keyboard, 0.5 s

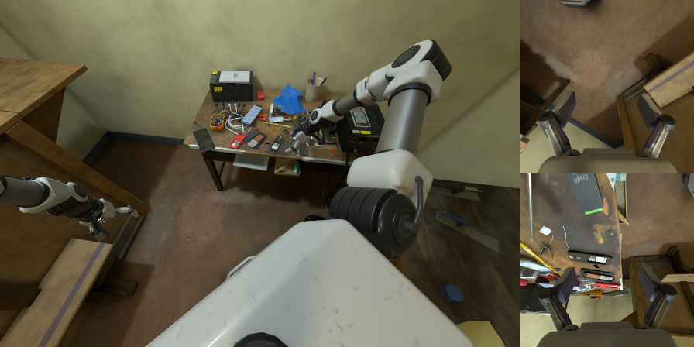R 151 660 597, -43 88 17, -26 6 -96, 96. L -505 630 185, 0 100 0, -80 0 -60, 96. Camera 739, 0 84 54, 100 0 0

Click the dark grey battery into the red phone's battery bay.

R> d79 f16 w5 k6 q9 l21
